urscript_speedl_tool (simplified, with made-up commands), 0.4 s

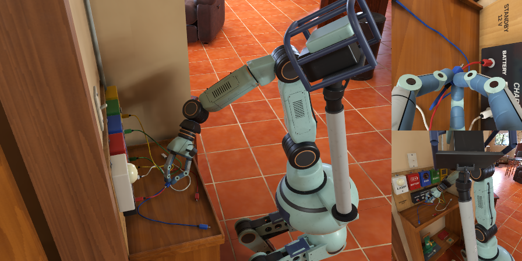R -135 854 995, -40 72 -57, -92 -33 23, 3, tips 0 -13 146, 3 2 143, -10 7 146. Base. Camera 966, -3 55 83, 100 5 0

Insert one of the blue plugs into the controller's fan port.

speedl(in_tool([-0.042, 0.101, 0.042, -0.42, 0.16, 1.67]), a=5)
rq_move(254)
set_thumb([0.000, 0.000, 0.000])
set_index([0.000, 0.000, 0.000])
set_middle([0.000, 0.000, 0.000])
set_base([0.000, 0.000, 0.000])
